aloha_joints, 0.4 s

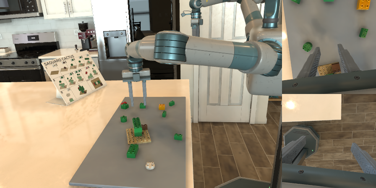R joints -12 127 23 116 -54 81 -145, 447 -403 277, 0 0 -100, 0 -100 0, 128. L joints 109 44 -111 100 -78 81 -15, 617 274 101, -1 1 -100, -92 -39 0, 49. Torso joints 711. Base. Camera 200 1246 537, 36 -87 -35, -93 -36 -7
[1.909, 0.768, -1.942, 1.740, -1.354, 1.412, -0.262, 0.39, -0.204, 2.213, 0.410, 2.031, -0.943, 1.422, -2.528, 1.00, 0.711, 0.000, 0.000, 0.000]

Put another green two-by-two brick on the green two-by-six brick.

[1.832, 0.530, -1.920, 1.608, -1.351, 1.351, -0.236, 0.39, -0.202, 2.212, 0.410, 2.032, -0.942, 1.423, -2.528, 1.00, 0.711, 0.000, 0.000, 0.000]
